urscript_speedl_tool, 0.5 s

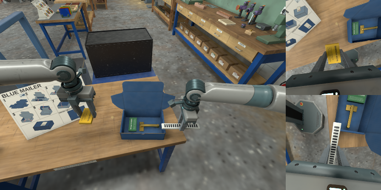R 203 614 367, 0 100 0, 1 0 100, 29. L -263 515 367, 0 100 0, 100 0 0, 54. Base. Head 0 46. Camera 767, 0 72 69, 100 0 0

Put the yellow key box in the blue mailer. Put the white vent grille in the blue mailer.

speedl(in_tool([0.177, 0.021, 0.019, 0.02, 0.00, 0.00]), a=5) # right
rq_move(217) # right
speedl(in_tool([0.000, 0.000, 0.000, 0.00, 0.00, 0.00]), a=5) # left
rq_move(167) # left
set_base([0.000, 0.000, 0.000])
set_head([0.00, 0.00])
